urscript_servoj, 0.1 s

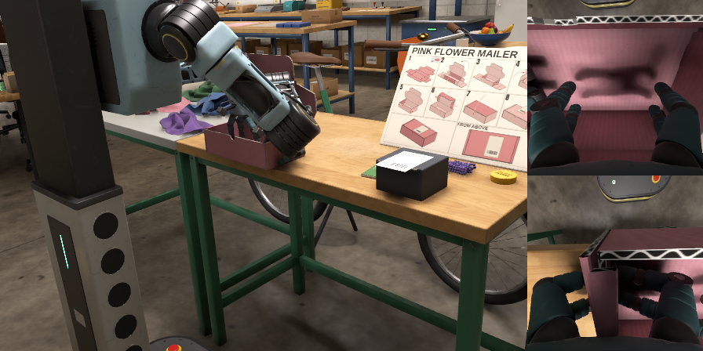R joints 29 30 -49 105 41 -101 -35, 413 -131 816, 0 -1 -100, 7 100 -1, 4, tips 19 -12 108, 19 8 107, -19 8 107, -19 -12 107. L joints 53 20 -72 97 50 -94 -25, 446 26 861, 12 -1 -99, 7 100 0, 104, tips 19 60 131, 19 -60 131, -19 -59 132, -19 59 131. Torso joints 722. Base. Camera -555 -1031 1282, 66 67 -35, 69 -72 -7
servoj([0.5067, 0.5153, -0.8604, 1.8321, 0.7157, -1.7634, -0.6134]) # right
rq_move(246) # right
set_thumb([0.019, -0.012, 0.108]) # right
set_index([0.019, 0.008, 0.107]) # right
set_middle([-0.019, 0.008, 0.107]) # right
set_ring([-0.019, -0.012, 0.107]) # right
servoj([0.9242, 0.3473, -1.2482, 1.6982, 0.8655, -1.6462, -0.4445]) # left
rq_move(17) # left
set_thumb([0.019, 0.060, 0.131]) # left
set_index([0.019, -0.060, 0.131]) # left
set_middle([-0.019, -0.059, 0.132]) # left
set_ring([-0.019, 0.059, 0.131]) # left
set_torso([0.722])
set_base([0.000, 0.000, 0.0000])

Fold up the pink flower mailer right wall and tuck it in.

servoj([0.5784, 0.4741, -0.8688, 1.7118, 0.7353, -1.7374, -0.7215]) # right
rq_move(255) # right
set_thumb([0.019, -0.007, 0.104]) # right
set_index([0.019, -0.001, 0.101]) # right
set_middle([-0.019, 0.000, 0.101]) # right
set_ring([-0.019, -0.002, 0.101]) # right
servoj([0.9384, 0.3246, -1.2303, 1.6223, 0.8661, -1.6382, -0.4367]) # left
rq_move(18) # left
set_middle([-0.019, -0.059, 0.131]) # left
set_ring([-0.019, 0.059, 0.132]) # left
set_base([0.000, 0.000, 0.0005])
